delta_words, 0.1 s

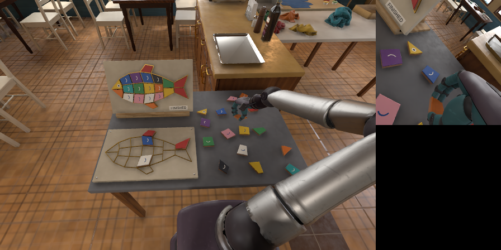R 253 638 561, -1 100 -3, -42 2 91, 24, tips 15 26 124, 24 65 125, 6 65 126, -10 41 57, -22 41 52. Base. Head -3 52. Camera 704, 0 79 62, 100 0 0

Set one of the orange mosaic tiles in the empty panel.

R left 49 near 30 tipnear 2 ccw 21 tipleft 1 close 15t501513497i500494498m500492497r500500500l500501499 B500500500 E499500
